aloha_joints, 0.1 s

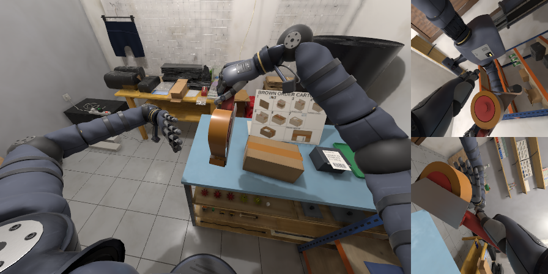R joints 88 11 -56 73 100 -74 -63, 577 89 1174, 39 31 -87, -42 90 13, 0, tips 66 96 78, 22 43 80, 5 42 75, -12 40 69, -28 43 67. L joints 66 64 -72 97 0 83 12, 433 157 1118, 20 -98 -2, 93 19 -32, 30, tips 55 -104 75, 27 -144 97, 4 -153 102, -18 -145 97, -40 -123 85. Torso joints 680. Base. Head 17 43. Camera 130 25 1397, 70 22 -68, 30 -96 0
[1.155, 1.114, -1.259, 1.686, -0.002, 1.451, 0.208, 0.31, 0.055, -0.104, 0.075, 0.027, -0.144, 0.097, 0.004, -0.153, 0.102, -0.018, -0.145, 0.097, -0.040, -0.123, 0.085, 1.535, 0.199, -0.974, 1.278, 1.738, -1.299, -1.091, 0.00, 0.066, 0.096, 0.078, 0.022, 0.043, 0.080, 0.005, 0.042, 0.075, -0.012, 0.040, 0.069, -0.028, 0.043, 0.067, 0.680, 0.000, 0.000, 0.000, 0.300, 0.749]

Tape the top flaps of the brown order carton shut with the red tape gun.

[1.195, 1.099, -1.239, 1.631, -0.029, 1.605, 0.174, 0.31, 0.055, -0.104, 0.075, 0.027, -0.144, 0.097, 0.004, -0.153, 0.102, -0.018, -0.144, 0.098, -0.040, -0.123, 0.085, 1.548, 0.064, -0.951, 1.110, 1.791, -1.348, -1.215, 0.00, 0.064, 0.095, 0.079, 0.021, 0.043, 0.075, 0.005, 0.043, 0.070, -0.012, 0.042, 0.065, -0.028, 0.044, 0.065, 0.682, 0.000, 0.000, 0.000, 0.298, 0.749]
